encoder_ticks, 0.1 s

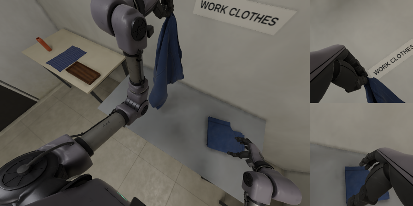R joints -3 31 126 30 -72 39, 477 -317 321, 12 37 -92, 97 -22 4, 82, tips 15 -1 125, 25 95 125, 5 96 125, -15 97 122, -38 92 108. L joints 57 -2 117 8 -88 -2, 627 225 761, 75 -13 -65, -63 12 -76, 0, tips 14 -38 123, 21 -50 126, 5 -49 125, -11 -47 122, -28 -49 109. Torso joints 642. Base. Head 31 63. Camera 214 33 935, 39 23 -89, 52 -85 0
2012,2400,3476,2395,1224,2497,82,15,-1,125,25,95,125,5,96,125,-15,97,122,-38,92,108,2701,2027,3380,2144,1048,2024,0,14,-38,123,21,-50,126,5,-49,125,-11,-47,122,-28,-49,109,642,0,0,2048,2404,2766

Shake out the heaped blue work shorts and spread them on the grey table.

2012,2425,3472,2461,1286,2534,85,15,-3,124,25,96,126,5,97,125,-15,97,122,-38,95,106,2700,2024,3388,2175,1044,2025,0,20,-74,105,19,-26,113,5,-37,119,-10,-47,122,-29,-48,109,642,0,0,2048,2404,2766
